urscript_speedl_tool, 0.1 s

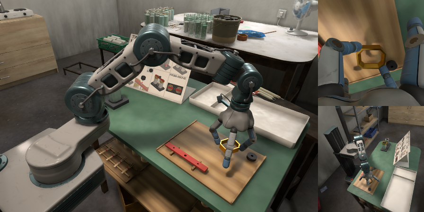R 258 536 563, 0 100 0, 92 0 -38, 62, tips 0 -40 157, 103 0 153, 0 41 158, -104 0 153. Base. Camera 602, 0 55 83, 100 0 0

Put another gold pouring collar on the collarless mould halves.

speedl(in_tool([0.000, 0.000, 0.000, 0.00, 0.00, 0.00]), a=5)
rq_move(180)
set_thumb([0.000, 0.000, 0.000])
set_index([0.000, 0.000, 0.000])
set_middle([0.000, 0.000, 0.000])
set_ring([0.035, 0.000, 0.026])
set_base([0.000, 0.000, 0.00])
